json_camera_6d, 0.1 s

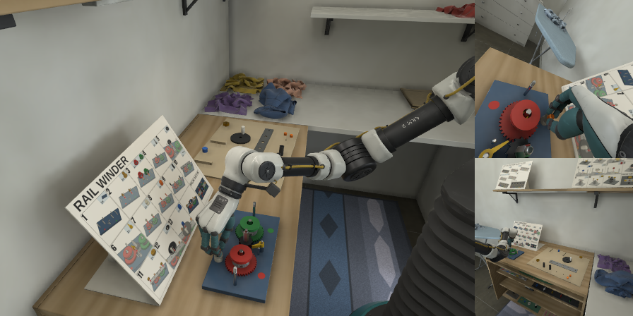R -46 223 739, -4 88 47, -61 35 -71, 5, tips 15 37 123, 24 56 125, 6 57 125, -10 43 56, -22 42 51. Base. Camera 642, 0 -84 -54
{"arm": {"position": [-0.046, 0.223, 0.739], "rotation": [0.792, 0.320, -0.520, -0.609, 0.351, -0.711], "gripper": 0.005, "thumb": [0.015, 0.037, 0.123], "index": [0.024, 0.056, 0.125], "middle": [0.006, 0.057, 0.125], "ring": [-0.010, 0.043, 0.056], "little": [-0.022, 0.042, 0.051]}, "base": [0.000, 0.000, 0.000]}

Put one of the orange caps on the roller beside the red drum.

{"arm": {"position": [-0.047, 0.226, 0.741], "rotation": [0.792, 0.320, -0.520, -0.609, 0.351, -0.711], "gripper": 0.000, "thumb": [0.016, 0.047, 0.120], "index": [0.023, 0.051, 0.123], "middle": [0.006, 0.053, 0.123], "ring": [-0.011, 0.042, 0.056], "little": [-0.021, 0.041, 0.051]}, "base": [0.000, 0.000, 0.000]}
